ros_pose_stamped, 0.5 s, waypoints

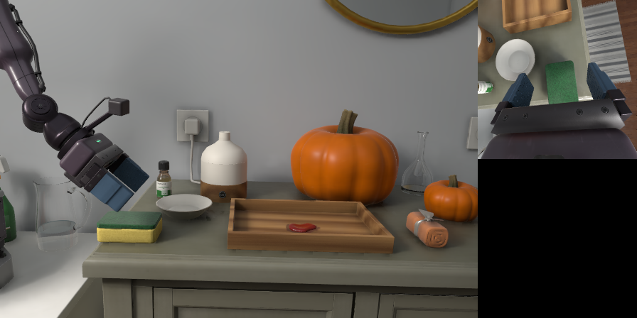R 406 -90 82, 75 1 -66, 1 -100 0, 94. Camera 588 -704 264, -1 98 -20, 100 1 2
pose: {position: {x: 0.4056, y: -0.0902, z: 0.0823}, orientation: {x: -0.911, y: -0.005, z: -0.413, w: 0.004}}
gripper: {position: 0.0940}

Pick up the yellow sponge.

pose: {position: {x: 0.4064, y: -0.0919, z: 0.0702}, orientation: {x: -0.910, y: 0.000, z: -0.415, w: 0.001}}
